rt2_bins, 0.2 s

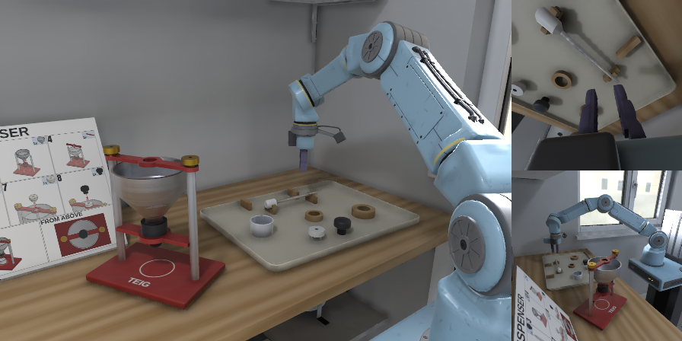R 672 -234 115, -1 1 -100, 79 -61 -1, 22. Base. Camera -119 508 441, 77 -57 -30, -59 -81 1

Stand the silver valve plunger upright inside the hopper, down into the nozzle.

0 137 96 113 128 127 169 178 128 128 128
